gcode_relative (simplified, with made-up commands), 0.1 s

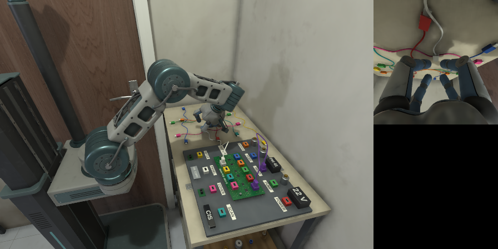R 512 142 52, -15 57 -81, -83 36 41, 36, tips 0 -28 157, 27 0 157, 0 27 157, -27 0 158. Base. Camera 295 -598 562, 14 82 -56, 98 -20 -5

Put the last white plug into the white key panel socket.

G91 G1 X-0.2 Y-0.3 Z-2.7 A2.2 B0.9 C0.2 S35.9
